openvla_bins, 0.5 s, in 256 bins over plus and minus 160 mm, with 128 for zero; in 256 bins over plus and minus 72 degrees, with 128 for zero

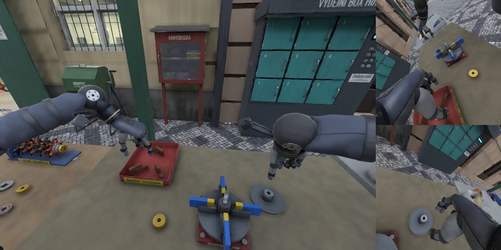R 271 141 457, 1 88 48, 68 -36 64, 48, tips 15 17 124, 23 80 125, 6 80 125, -10 40 66, -22 39 59. L -174 97 508, 1 87 48, -100 0 1, 44, tips 15 -6 124, 15 -87 125, 6 -43 74, -10 -40 66, -21 -39 60. Base. Camera 1342, 0 -88 -48

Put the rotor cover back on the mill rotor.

154 194 181 127 111 119 144 128 124 128 128 129 128 128 129 128 128 128 128 128 128 128 128 128 128 128 128 128 117 128 128 128 128 128 128 128 128 128 128 128 128 128 128 128 128 128 128
